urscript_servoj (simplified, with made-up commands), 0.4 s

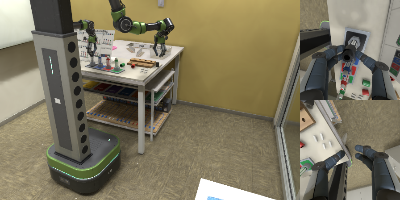R joints 33 12 79 38 -103 76, 483 -405 937, 0 0 -100, -25 -97 0, 24, tips 0 -21 145, 12 20 147, -12 20 147. L joints -6 -9 96 -5 -61 -169, 410 189 880, -24 -1 -97, 97 6 -24, 22, tips 0 20 144, 12 -19 147, -12 -18 146. Torso joints 807. Base. Camera -1124 -1146 1437, 80 40 -45, 46 -89 2
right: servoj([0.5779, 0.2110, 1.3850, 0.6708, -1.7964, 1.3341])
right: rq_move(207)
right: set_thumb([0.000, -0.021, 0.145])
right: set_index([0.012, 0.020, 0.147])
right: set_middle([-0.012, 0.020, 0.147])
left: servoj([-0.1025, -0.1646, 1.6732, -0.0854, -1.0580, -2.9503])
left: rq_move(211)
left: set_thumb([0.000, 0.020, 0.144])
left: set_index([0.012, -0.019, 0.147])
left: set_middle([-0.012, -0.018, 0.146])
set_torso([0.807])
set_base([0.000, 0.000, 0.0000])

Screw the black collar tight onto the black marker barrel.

right: set_index([0.012, 0.020, 0.146])
left: servoj([-0.1023, -0.1630, 1.6712, -0.1008, -1.0615, -2.9139])
left: rq_move(203)
left: set_thumb([0.000, 0.023, 0.145])
left: set_index([0.012, -0.022, 0.147])
left: set_middle([-0.012, -0.021, 0.147])
set_base([0.000, 0.000, 0.0002])
